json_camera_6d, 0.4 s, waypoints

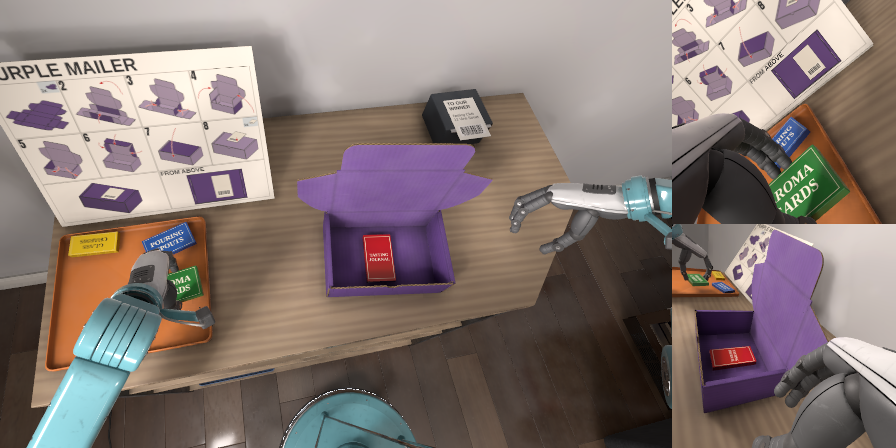R 336 20 608, -36 65 67, -75 -63 21, 42, tips 16 18 124, 21 75 125, 4 75 125. L -285 110 623, -9 40 91, 34 87 -35, 52, tips 15 -14 124, 21 -80 125, 4 -81 125. Base. Camera 694, 8 -41 -91
{"right": {"position": [0.336, 0.020, 0.608], "rotation": [-0.563, 0.424, -0.710, -0.746, -0.631, 0.215], "gripper": 0.042, "thumb": [0.016, 0.018, 0.124], "index": [0.021, 0.075, 0.125], "middle": [0.004, 0.075, 0.125]}, "left": {"position": [-0.285, 0.110, 0.623], "rotation": [0.935, -0.280, 0.216, 0.343, 0.870, -0.354], "gripper": 0.052, "thumb": [0.015, -0.014, 0.124], "index": [0.021, -0.080, 0.125], "middle": [0.004, -0.081, 0.125]}, "base": [0.000, 0.000, 0.000]}

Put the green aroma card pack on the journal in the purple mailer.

{"right": {"position": [0.336, 0.020, 0.608], "rotation": [-0.563, 0.424, -0.710, -0.746, -0.631, 0.214], "gripper": 0.042, "thumb": [0.015, 0.018, 0.124], "index": [0.021, 0.075, 0.125], "middle": [0.004, 0.076, 0.125]}, "left": {"position": [-0.228, 0.075, 0.585], "rotation": [0.996, 0.032, 0.085, 0.006, 0.911, -0.413], "gripper": 0.037, "thumb": [0.015, -0.024, 0.123], "index": [0.020, -0.073, 0.125], "middle": [0.004, -0.077, 0.124]}, "base": [0.000, 0.000, 0.000]}
